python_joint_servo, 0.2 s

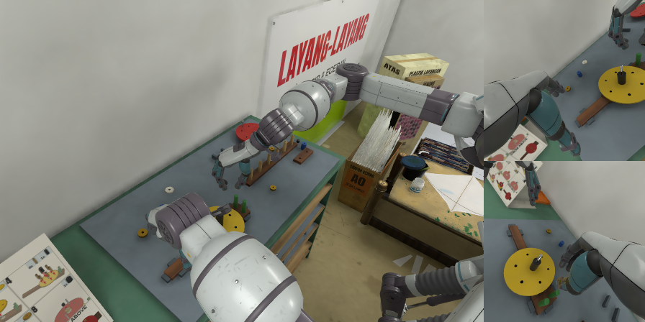R joints 114 22 -90 97 54 -67 61, 779 124 985, 2 2 -100, 93 36 2, 22, tips 21 37 153, 34 79 154, 9 80 154. L joints 98 64 -66 89 84 -60 -4, 812 420 1002, -1 0 -100, -90 44 0, 119, tips 21 14 152, 34 -129 154, 9 -130 155. Torso joints 442. Base. Camera 499 808 1677, 27 -73 -63, -92 -39 7
right.servo_j([1.982, 0.388, -1.579, 1.696, 0.946, -1.169, 1.065])
right.gripper.move(0.022)
right.move_thumb(0.021, 0.037, 0.153)
right.move_index(0.034, 0.079, 0.154)
right.move_middle(0.009, 0.080, 0.154)
left.servo_j([1.709, 1.122, -1.155, 1.558, 1.472, -1.043, -0.067])
left.gripper.move(0.119)
left.move_thumb(0.021, 0.014, 0.152)
left.move_index(0.034, -0.129, 0.154)
left.move_middle(0.009, -0.130, 0.155)
torso.move(0.442)
base.move(0.000, 0.000, 0.000)

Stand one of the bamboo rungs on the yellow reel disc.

right.servo_j([1.976, 0.494, -1.576, 1.728, 1.047, -1.041, 0.836])
right.gripper.move(0.023)
right.move_thumb(0.022, 0.036, 0.153)
right.move_index(0.034, 0.080, 0.154)
left.servo_j([1.707, 1.121, -1.156, 1.558, 1.471, -1.041, -0.067])
left.move_index(0.033, -0.130, 0.154)
torso.move(0.443)
